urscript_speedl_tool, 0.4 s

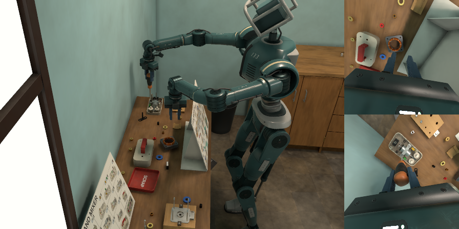R -117 1067 1941, 1 100 2, 74 1 -67, 31. L 34 1092 1571, 0 100 1, 100 0 9, 30. Base. Camera 1275, 1 56 83, 100 -2 0

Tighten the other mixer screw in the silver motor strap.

speedl(in_tool([0.002, -0.006, 0.000, 0.00, 0.00, 1.75]), a=5) # right
rq_move(255) # right
speedl(in_tool([0.000, 0.000, 0.000, 0.00, 0.00, 0.00]), a=5) # left
rq_move(185) # left
set_base([0.000, 0.000, 0.000])
